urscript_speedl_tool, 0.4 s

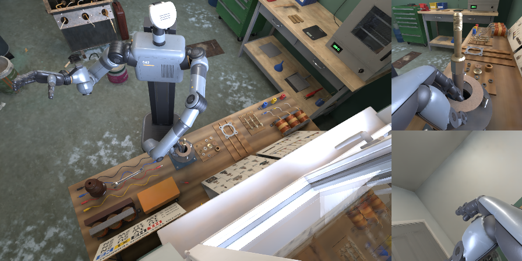R -547 714 514, -4 -17 -98, -89 -43 12, 96, tips 17 -13 122, 29 106 123, 6 107 125, -18 107 121. L 41 1214 478, 50 82 -27, -44 -4 -90, 7, tips 17 -29 123, 25 -60 126, 6 -44 67, -13 -41 60. Base. Camera 1344, 11 88 46, 99 -12 0

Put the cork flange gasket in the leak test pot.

speedl(in_tool([0.000, 0.000, 0.000, 0.00, 0.00, 0.00]), a=5) # right
rq_move(0) # right
set_thumb([0.000, 0.000, 0.000]) # right
set_index([0.000, 0.000, 0.000]) # right
set_middle([0.000, 0.000, 0.000]) # right
set_ring([0.000, 0.000, 0.000]) # right
speedl(in_tool([-0.018, -0.008, 0.021, 0.01, 0.02, 0.01]), a=5) # left
rq_move(255) # left
set_thumb([0.000, 0.000, 0.000]) # left
set_index([0.000, 0.000, 0.000]) # left
set_middle([0.000, 0.000, 0.000]) # left
set_ring([0.000, 0.000, 0.002]) # left
set_base([0.000, 0.000, 0.000])
